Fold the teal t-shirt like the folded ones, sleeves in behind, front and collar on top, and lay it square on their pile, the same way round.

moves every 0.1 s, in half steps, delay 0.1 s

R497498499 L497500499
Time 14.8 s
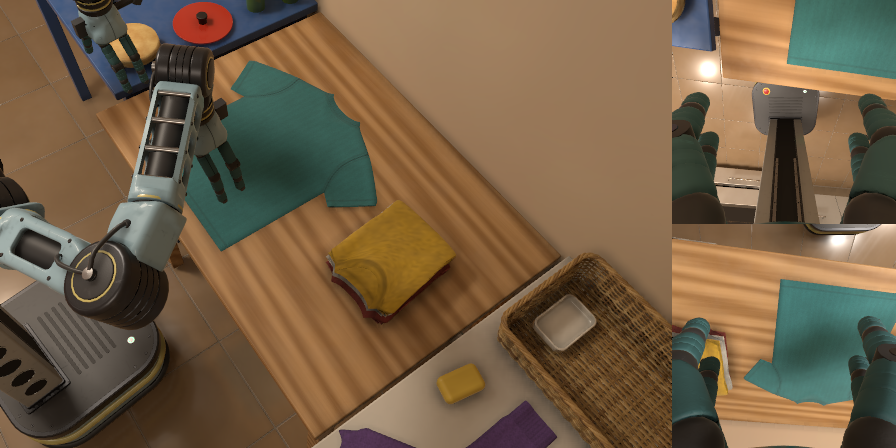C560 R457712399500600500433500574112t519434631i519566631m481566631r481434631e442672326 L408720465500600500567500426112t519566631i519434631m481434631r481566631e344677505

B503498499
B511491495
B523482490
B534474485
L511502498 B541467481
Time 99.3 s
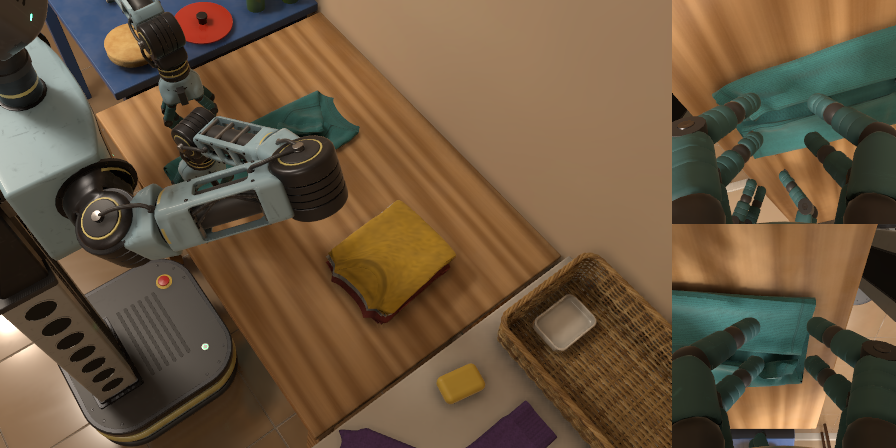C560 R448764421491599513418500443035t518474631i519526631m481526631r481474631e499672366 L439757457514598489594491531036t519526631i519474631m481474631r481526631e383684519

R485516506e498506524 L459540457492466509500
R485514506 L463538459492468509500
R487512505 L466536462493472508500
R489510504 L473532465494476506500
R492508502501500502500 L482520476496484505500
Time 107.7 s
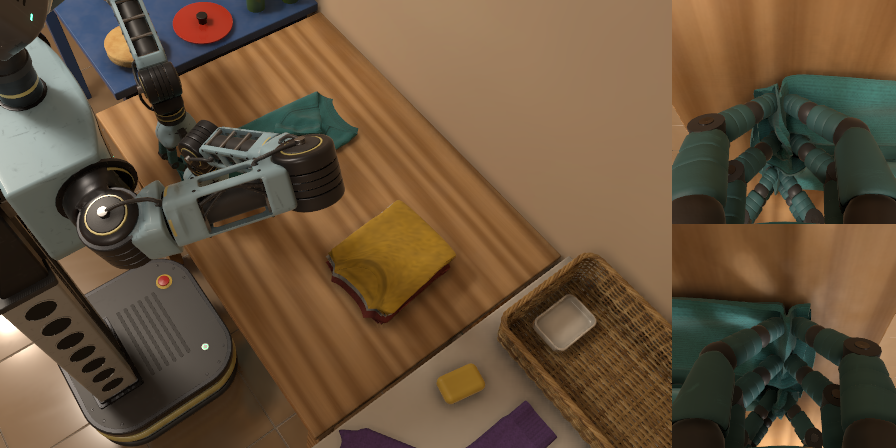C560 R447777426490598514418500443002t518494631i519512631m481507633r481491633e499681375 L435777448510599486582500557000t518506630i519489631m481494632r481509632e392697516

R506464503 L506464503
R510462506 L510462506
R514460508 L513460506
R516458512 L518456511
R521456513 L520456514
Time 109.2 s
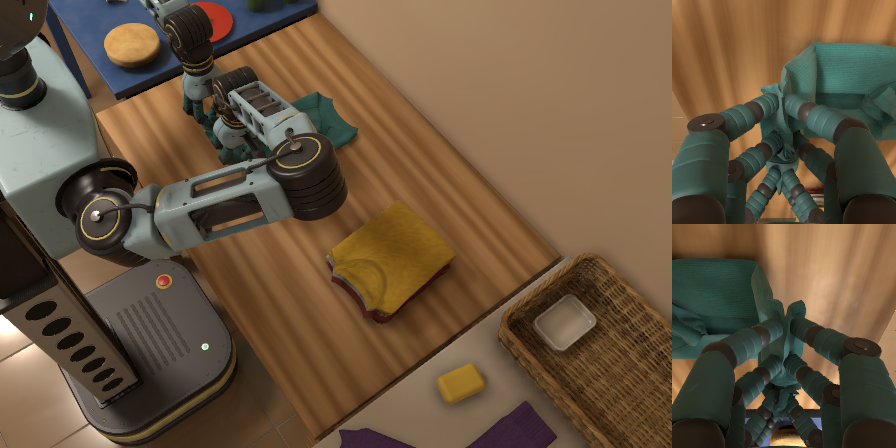C560 R465753438490598514418500443002t518494631i519512631m481507633r481491633e499670365 L452753459509599486582500557000t518506630i519489631m481494632r481509632e391684517

R570476545 L567476544
R571482547 L570482545
R573488546 L570488545
R573494546 L571492547
R573500546 L570498545
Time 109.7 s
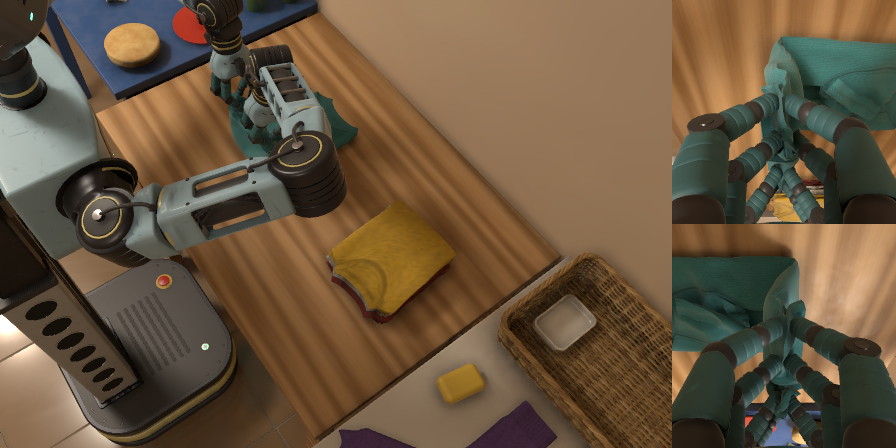C560 R480748448490598514418500443002t518494631i519512631m481507633r481491633e499672368 L466748468510598485582501558000t518506630i519489631m481494632r481509632e395684515

R573504546 L568502546
R569510543 L566510543
R567514540 L563514542
R561520538 L559520538
R558524536 L556524537
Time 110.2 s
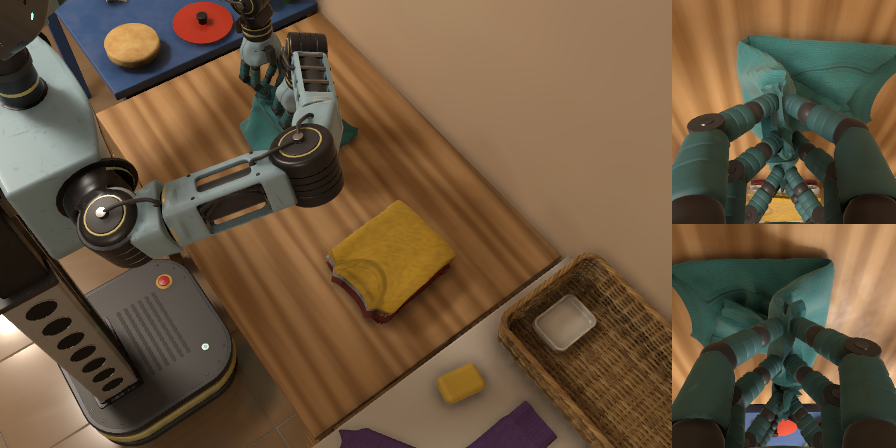C560 R494749457489598514418499443002t518494631i519512631m481507633r481491633e499677375 L480749478509598485582501557000t518506630i519489631m481494632r481509632e403686511

R552530535 L550530534
R549532532 L546532531
R544536528 L541534527
R539536524 L536538523
R533538520 L531538521
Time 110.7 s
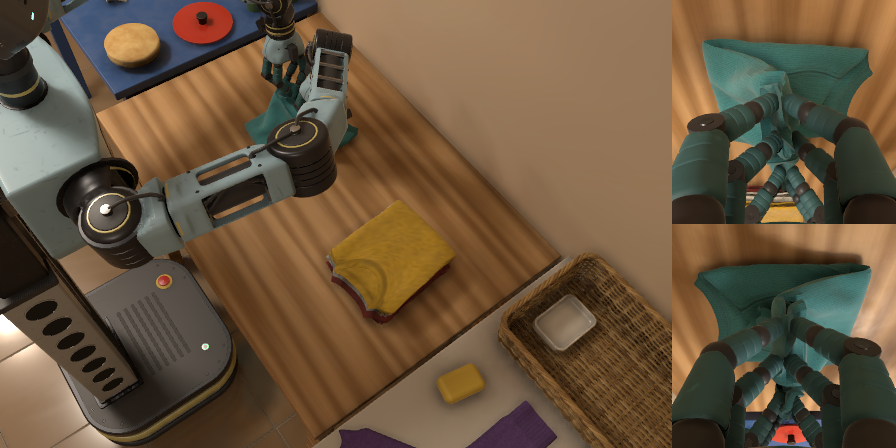C560 R505755464489598514418499443002t518494631i519512631m481507633r481491633e497684383 L490755485510598485582501557000t518506630i519489631m481494632r481509632e410690506

R528538516 L526540517
R521538513 L521538513
R518538511 L518540511
R514538508 L512536509
R510536506499502498500 L508536507
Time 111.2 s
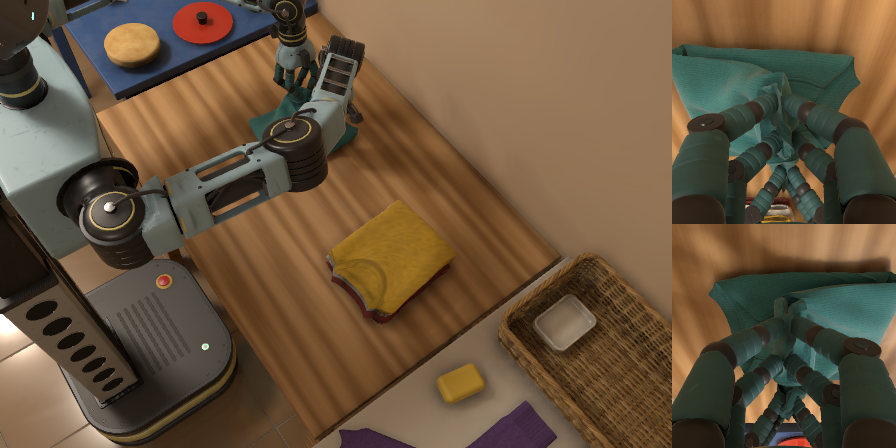C560 R511763468490598514418500443002t518494631i519512631m481507633r481491633e494690389 L496763488510598485582501558000t518506630i519489631m481494632r481509632e415695501

R506532503 L506532506
R504530502 L504530502
R503526501 L502528499
R502522499 L500524500
R499516498
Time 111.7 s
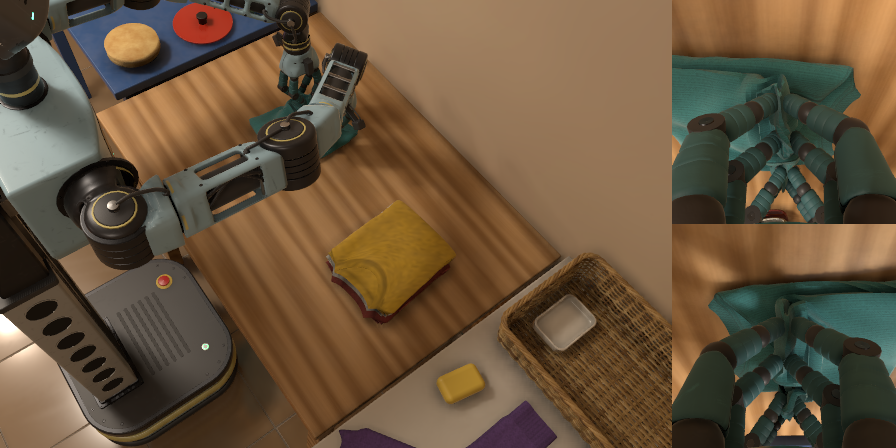C560 R513770469490599514418500443002t518494631i519512631m481507633r481491633e492695393 L498770490510598485582500558000t518506630i519489631m481494632r481509632e417699498

hold
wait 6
L496498498
hold
hold
hold
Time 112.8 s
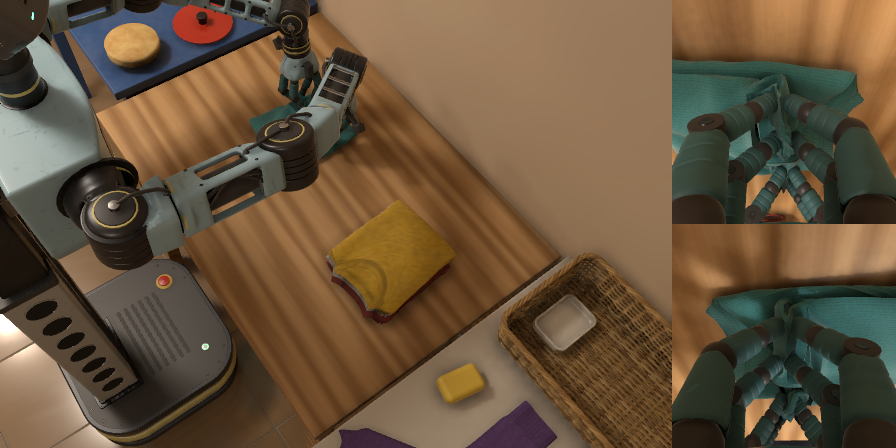C560 R513772470490599514418500443002t518494631i519512631m481507633r481491633e491696393 L498772490510598486582500558000t518506630i519489631m481494632r481509632e417700498

R499498498t500527482i500461472m500458466r500542467 L498500501t500475484i500537474m500539468r500460469
R500498500t500516489i500472483m500471479r500529480 L500500500t500486491i500525484m500526481r500473481
R501500502t500495497i500496496m500498494r500503494 L503500501t500506499i500502497m500500495r500498495
R503500501t500482500i500513500m500517498r500484498 L504500502t500519501i500486501m500482499r500516499
R504500502t500481501i500517501m500520499r500481499 L504500502t500521501i500483501m500480500r500519500
R504500502t500485501i500517502m500519500r500482501 L505500504502502499500i500484502m500481501r500517501
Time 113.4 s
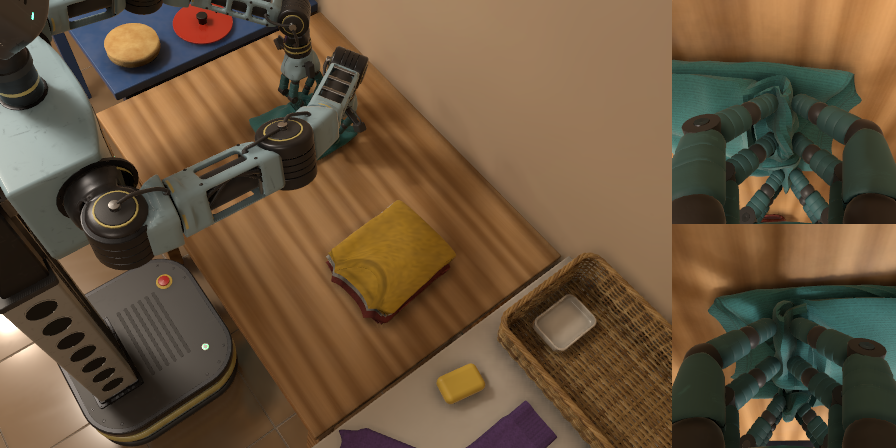C560 R514772470490599514418500443017t518482630i519516630m481514631r481485630e491697394 L499772490510598485582500558017t518518631i519484630m481485630r481515630e418700497

R504500502503498501500t500495500i500507501m500509500r500492501 L505500504t500505500i500493500m500492500r500507500
Rm500502500r500498500 L505500504i500498500m500498500
R503498501 L504500502t500499500
R503496501r500501500 L504498502
R506484503502500496500 L506486506502500496500
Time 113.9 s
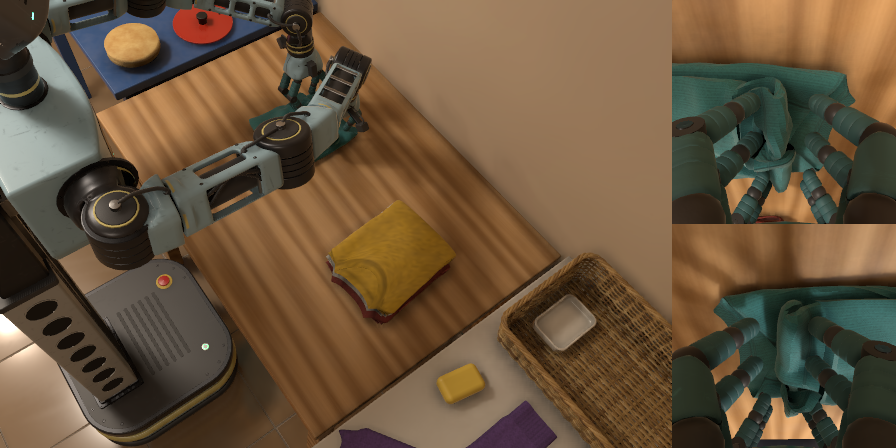C560 R515772471490598515418500443037t518473631i519527631m481526631r481473631e490698395 L500772491510598486582500557037t518527631i519474631m481474631r481526631e419701495

R510472506503500494500 L509472508504500495500
R512458505506500490500 L510458510507500492500
R509452504507500489500 L508452507507500489500
R504450500507500489500 L503452505507500489500
R497452495508500491500 L496452500506500490500
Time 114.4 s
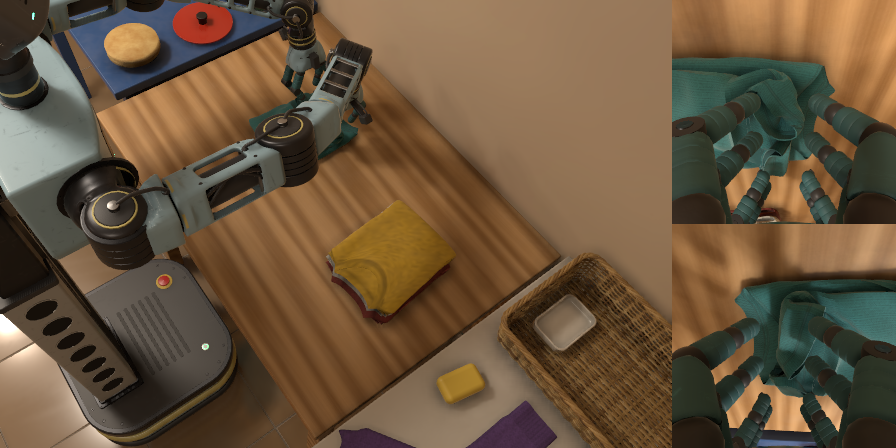C560 R518766472495598518418506443037t518473631i519527631m481526631r481474631e491694394 L502766493515598489582494557036t518527631i519474631m481474631r481526631e419698496

R484456484 L482456492
R470458471502500496500 L466458481502500496500e467466535
R453462458e522450446 L447462468
R440466449 L433466460
R434476446 L427474457
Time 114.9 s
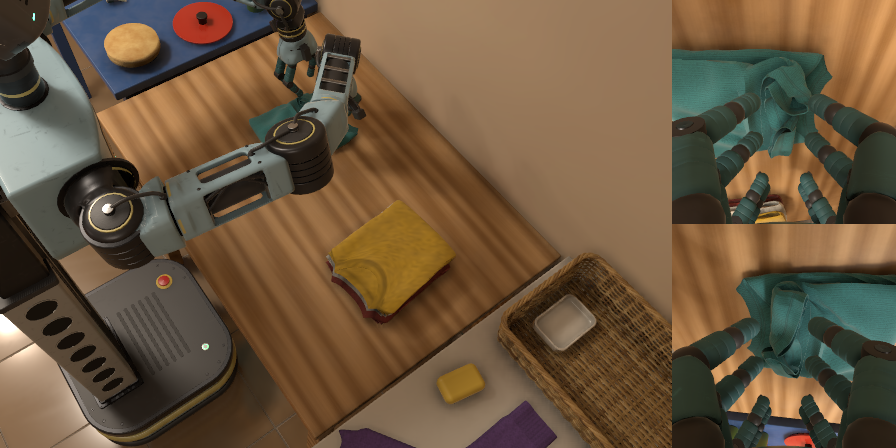C560 R513758468499598521419512443037t518473631i519527631m481526631r481474631e496686385 L497758490519598492582488557036t518527631i519474631m481474631r481526631e413691503

R435486447 L429484458
R439496450 L435496459
R443504454498500504500 L439506462498500504500
R447512457 L442512464
R449518460 L446518466
